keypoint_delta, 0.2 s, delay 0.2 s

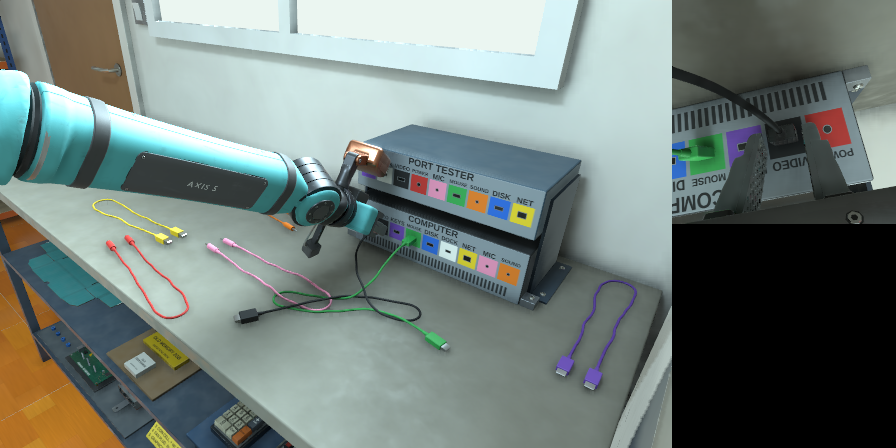R 77 403 766, 52 59 62, -76 0 65, 30. Base. Camera 465, 1 46 89, 100 -1 0

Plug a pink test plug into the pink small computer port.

R495488494498501501498501501 B500500500
